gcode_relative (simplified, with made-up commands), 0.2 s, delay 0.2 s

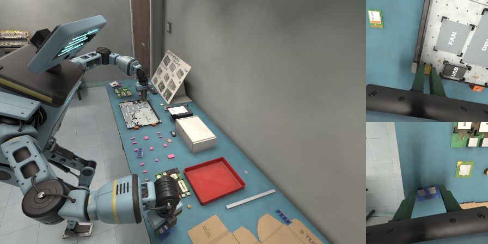R 571 -533 24, 0 0 -100, 88 48 0, 54. L 506 407 31, 0 0 -100, -96 -27 0, 12. Base. Camera 520 -845 713, 20 79 -58, 98 -17 9

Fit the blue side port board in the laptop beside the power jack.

T1 G91 G1 X0.4 Y0.0 Z-1.0
T2 G91 G1 X0.0 Y0.0 Z-1.2 A0.0 B0.0 C0.0 S0.0
